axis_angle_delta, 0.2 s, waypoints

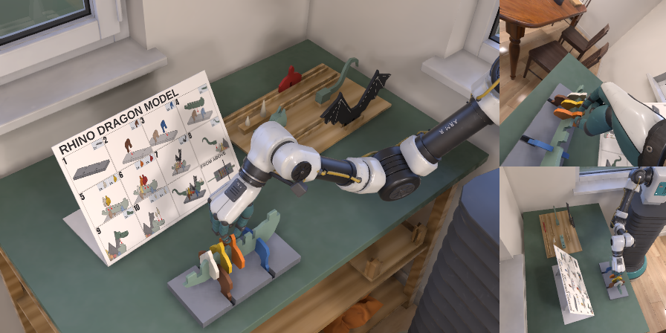R 571 -307 146, 2 -4 -100, 97 22 1, 2, tips 15 34 124, 16 57 125, 7 44 71, -10 40 63, -22 39 57. Base. Camera 936 437 1152, -34 -63 -70, -89 45 3

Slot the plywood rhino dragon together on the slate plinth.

position: 0.0 0.0 0.0; gripper: 0.2; thumb: 0.0 0.0 0.0; index: -0.1 0.3 0.0; middle: 0.0 0.0 0.2; ring: 0.0 0.0 0.2; little: 0.0 0.0 0.2
base: 0.0 0.0 0.1
